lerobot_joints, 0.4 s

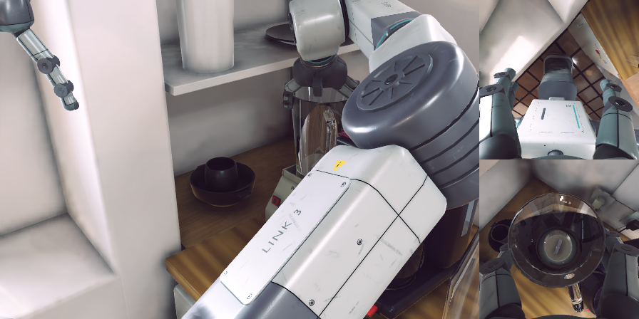R joints -33 139 34 67 -63 53 -73, 748 -402 290, 62 -10 -78, -11 -99 4, 114, tips 0 -68 146, 12 66 148, -12 60 148. L joints 142 17 -96 74 -49 109 -29, 415 3 411, 0 0 -100, 0 -100 0, 126, tips 0 75 145, 12 -74 147, -12 -74 147. Torso joints 266. Camera -118 -376 611, 88 14 -46, 14 -99 -3
{"right_j1.pos": -33.0, "right_j2.pos": 139.3, "right_j3.pos": 33.8, "right_j4.pos": 66.8, "right_j5.pos": -63.2, "right_j6.pos": 53.3, "right_j7.pos": -72.9, "right_grip.pos": 90, "right_thumb_x.pos": 0.0, "right_thumb_y.pos": -68.2, "right_thumb_z.pos": 145.6, "right_index_x.pos": 11.5, "right_index_y.pos": 66.2, "right_index_z.pos": 148.1, "right_middle_x.pos": -11.5, "right_middle_y.pos": 59.8, "right_middle_z.pos": 147.6, "left_j1.pos": 141.9, "left_j2.pos": 16.9, "left_j3.pos": -96.3, "left_j4.pos": 73.5, "left_j5.pos": -49.0, "left_j6.pos": 108.7, "left_j7.pos": -28.9, "left_grip.pos": 100, "left_thumb_x.pos": 0.0, "left_thumb_y.pos": 75.1, "left_thumb_z.pos": 145.4, "left_index_x.pos": 11.5, "left_index_y.pos": -74.0, "left_index_z.pos": 146.6, "left_middle_x.pos": -11.5, "left_middle_y.pos": -74.1, "left_middle_z.pos": 146.5, "t1.pos": 266.4}

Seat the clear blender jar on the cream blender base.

{"right_j1.pos": -33.1, "right_j2.pos": 139.2, "right_j3.pos": 33.8, "right_j4.pos": 66.7, "right_j5.pos": -63.1, "right_j6.pos": 53.3, "right_j7.pos": -73.0, "right_grip.pos": 100, "right_thumb_x.pos": 0.0, "right_thumb_y.pos": -78.4, "right_thumb_z.pos": 143.8, "right_index_x.pos": 11.5, "right_index_y.pos": 80.3, "right_index_z.pos": 143.4, "right_middle_x.pos": -11.5, "right_middle_y.pos": 74.3, "right_middle_z.pos": 146.2, "left_j1.pos": 141.9, "left_j2.pos": 16.9, "left_j3.pos": -96.3, "left_j4.pos": 73.5, "left_j5.pos": -49.0, "left_j6.pos": 108.8, "left_j7.pos": -28.8, "left_grip.pos": 100, "left_thumb_x.pos": 0.0, "left_thumb_y.pos": 75.1, "left_thumb_z.pos": 145.4, "left_index_x.pos": 11.5, "left_index_y.pos": -74.0, "left_index_z.pos": 146.6, "left_middle_x.pos": -11.5, "left_middle_y.pos": -74.1, "left_middle_z.pos": 146.5, "t1.pos": 266.4}
